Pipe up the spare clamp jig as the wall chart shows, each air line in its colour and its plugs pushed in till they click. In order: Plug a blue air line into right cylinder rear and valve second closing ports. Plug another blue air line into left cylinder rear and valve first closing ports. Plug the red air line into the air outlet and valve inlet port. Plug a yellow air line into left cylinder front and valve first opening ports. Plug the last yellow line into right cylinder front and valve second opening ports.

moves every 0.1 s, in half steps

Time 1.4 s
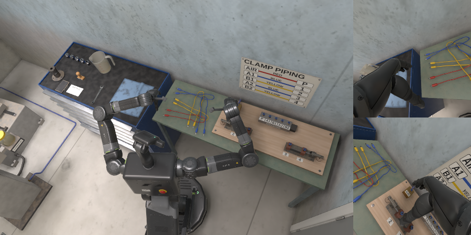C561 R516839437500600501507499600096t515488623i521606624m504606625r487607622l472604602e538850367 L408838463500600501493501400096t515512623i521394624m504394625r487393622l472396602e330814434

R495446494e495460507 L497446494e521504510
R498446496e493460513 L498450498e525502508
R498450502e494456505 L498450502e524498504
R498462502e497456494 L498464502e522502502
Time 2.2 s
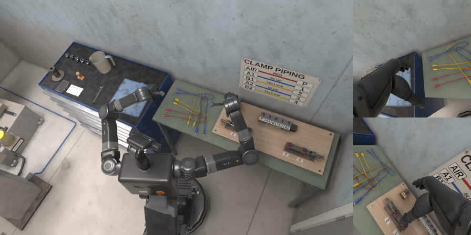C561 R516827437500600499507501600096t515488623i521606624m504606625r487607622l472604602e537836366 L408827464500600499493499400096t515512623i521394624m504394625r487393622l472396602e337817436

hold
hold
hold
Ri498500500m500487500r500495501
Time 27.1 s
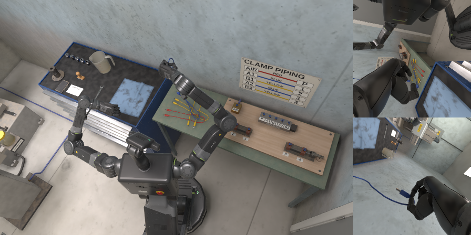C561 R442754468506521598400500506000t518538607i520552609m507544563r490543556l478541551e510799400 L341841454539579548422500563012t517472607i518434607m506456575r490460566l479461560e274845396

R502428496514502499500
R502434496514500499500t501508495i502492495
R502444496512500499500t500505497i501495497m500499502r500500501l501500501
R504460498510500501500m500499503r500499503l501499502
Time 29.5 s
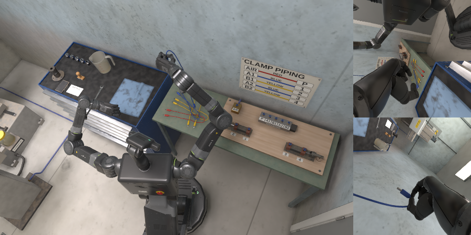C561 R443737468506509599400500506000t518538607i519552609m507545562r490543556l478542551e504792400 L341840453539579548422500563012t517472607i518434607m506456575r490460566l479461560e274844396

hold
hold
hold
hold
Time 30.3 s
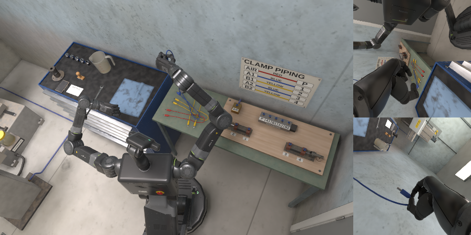C561 R442737468506509599400500506000t518538607i519552609m507545562r490543556l478542551e504792400 L341840453539579548422500563012t517472607i518434607m506456575r490460566l479461560e274844396

hold
hold
hold
hold
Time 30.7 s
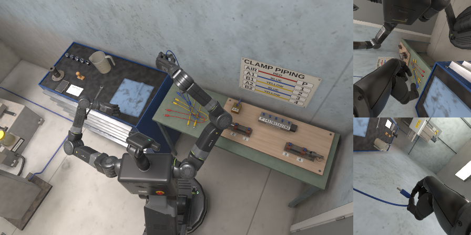C561 R442737468506509599400500506000t518538607i519552609m507545562r490543556l478542551e504792400 L341840453539579548422500563012t517472607i518434607m506456575r490460566l479461560e274844396

hold
hold
hold
hold
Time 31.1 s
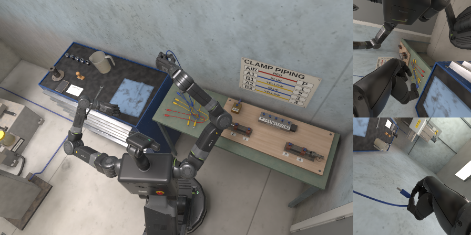C561 R442737468506509599400500506000t518538607i519552609m507545562r490543556l478542551e504792400 L341840453539579548422500563012t517472607i518434607m506456575r490460566l479461560e274844396

hold
hold
hold
hold
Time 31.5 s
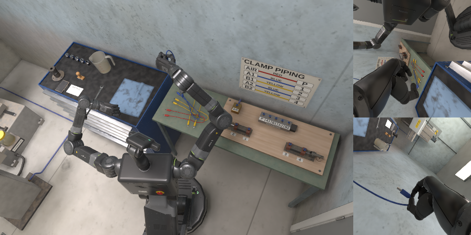C561 R442737468506509599400500506000t518538607i519552609m507545562r490543556l478542551e504792400 L341840453539579548422500563012t517472607i518434607m506456575r490460566l479461560e274844396

hold
hold
hold
hold
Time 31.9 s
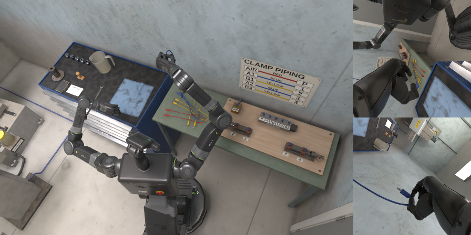C561 R442737468506509599400500506000t518538607i519552609m507545562r490543556l478542551e504792400 L341840453539579548422500563012t517472607i518434607m506456575r490460566l479461560e274844396

hold
hold
hold
hold
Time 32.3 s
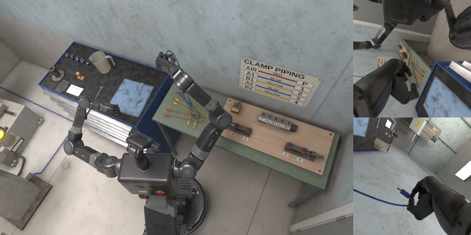C561 R442737468506509599400500506000t518538607i519552609m507545562r490543556l478542551e504792400 L341840453539579548422500563012t517472607i518434607m506456575r490460566l479461560e274844396

hold
hold
hold
hold
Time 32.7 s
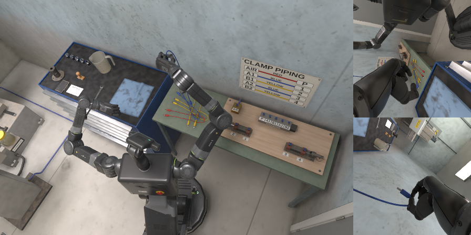C561 R442737468506509599400500506000t518538607i519552609m507545562r490543556l478542551e504792400 L341840453539579548422500563012t517472607i518434607m506456575r490460566l479461560e274844396

hold
hold
hold
hold
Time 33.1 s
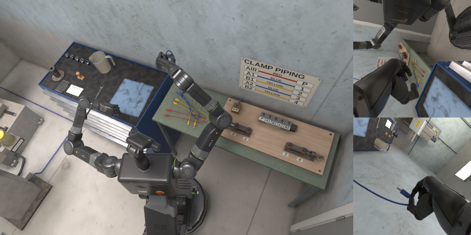C561 R442737468506509599400500506000t518538607i519552609m507545562r490543556l478542551e504792400 L341840453539579548422500563012t517472607i518434607m506456575r490460566l479461560e274844396

hold
hold
hold
hold
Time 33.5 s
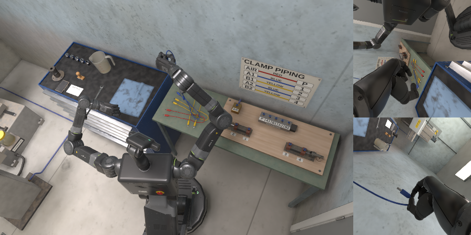C561 R442737468506509599400500506000t518538607i519552609m507545562r490543556l478542551e504792400 L341840453539579548422500563012t517472607i518434607m506456575r490460566l479461560e274844396

hold
hold
hold
hold
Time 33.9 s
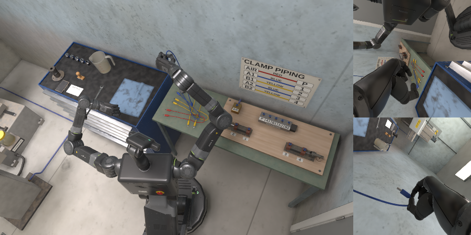C561 R442737468506509599400500506000t518538607i519552609m507545562r490543556l478542551e504792400 L341840453539579548422500563012t517472607i518434607m506456575r490460566l479461560e274844396

hold
hold
hold
hold
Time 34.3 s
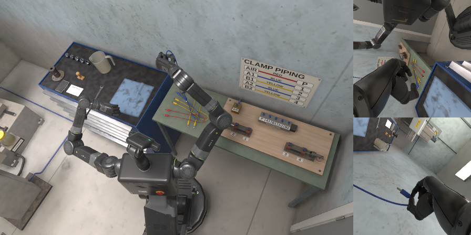C561 R443737468506509599400500506000t518538607i519552609m507545562r490543556l478542551e504792400 L341840453539579548422500563012t517472607i518434607m506456575r490460566l479461560e274844396

hold
hold
hold
hold
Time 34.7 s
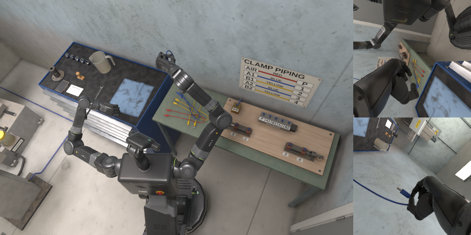C561 R442737468506509599400500506000t518538607i519552609m507545562r490543556l478542551e504792400 L341840453539579548422500563012t517472607i518434607m506456575r490460566l479461560e274844396

hold
hold
hold
hold
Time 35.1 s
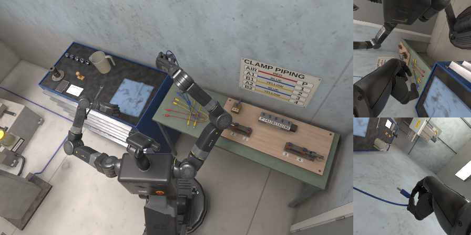C561 R443737468506509599400500506000t518538607i519552609m507545562r490543556l478542551e504792400 L341840453539579548422500563012t517472607i518434607m506456575r490460566l479461560e274844396

hold
hold
hold
hold
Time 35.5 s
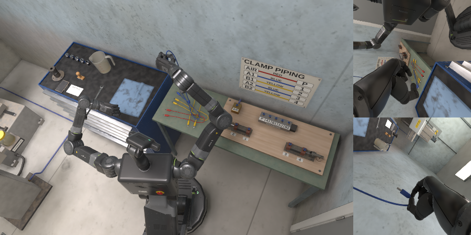C561 R442737468506509599400500506000t518538607i519552609m507545562r490543556l478542551e504792400 L341840453539579548422500563012t517472607i518434607m506456575r490460566l479461560e274844396

hold
hold
hold
hold
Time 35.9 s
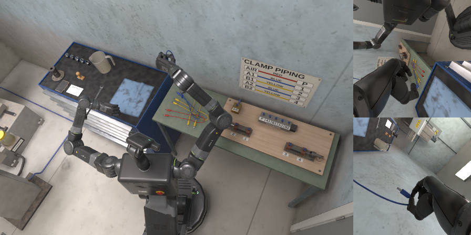C561 R442737468506509599400500506000t518538607i519552609m507545562r490543556l478542551e504792400 L341840453539579548422500563012t517472607i518434607m506456575r490460566l479461560e274844396

hold
hold
hold
hold
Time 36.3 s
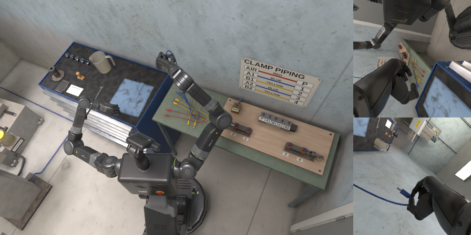C561 R442737468506509599400500506000t518538607i519552609m507545562r490543556l478542551e504792400 L341840453539579548422500563012t517472607i518434607m506456575r490460566l479461560e274844396

hold
hold
hold
hold
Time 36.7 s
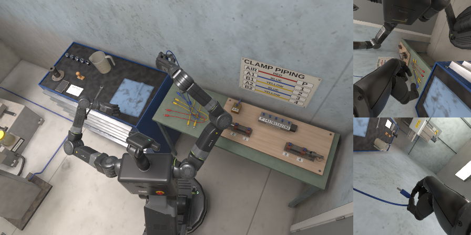C561 R443737468506509599400500506000t518538607i519552609m507545562r490543556l478542551e504792400 L341840453539579548422500563012t517472607i518434607m506456575r490460566l479461560e274844396

hold
hold
hold
hold
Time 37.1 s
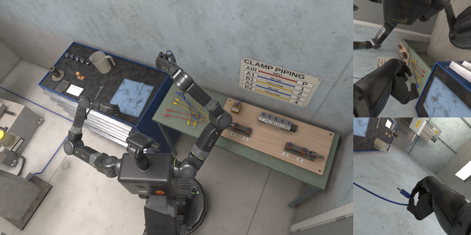C561 R442737468506509599400500506000t518538607i519552609m507545562r490543556l478542551e504792400 L341840453539579548422500563012t517472607i518434607m506456575r490460566l479461560e274844396

hold
hold
hold
hold
